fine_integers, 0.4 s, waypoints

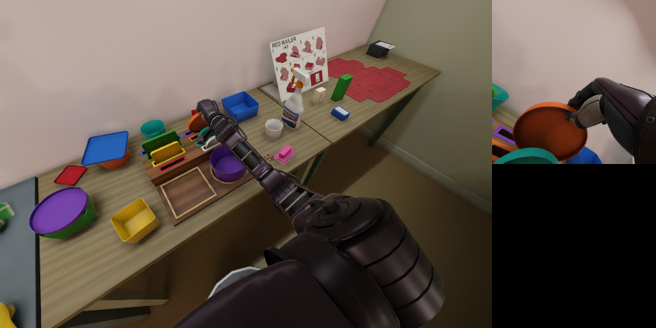R 675 -241 193, 75 -4 -66, 66 -7 75, 0, tips 12 32 104, 19 44 106, 5 45 105, -8 36 47, -18 35 43. Base. Head -36 53. Camera 111 -46 628, 48 -35 -80, -59 -81 0
67469,-24106,19326,17931,16347,7675,40,1233,3152,10361,1936,4392,10578,503,4512,10483,-817,3634,4699,-1830,3475,4304,0,0,0,-6270,9284

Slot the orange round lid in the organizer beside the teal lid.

66095,-24052,18211,17914,16274,7686,0,1479,4787,9738,1734,3319,10127,441,3772,10105,-825,3654,4692,-1801,3477,4299,-1,-1,0,-6270,9284
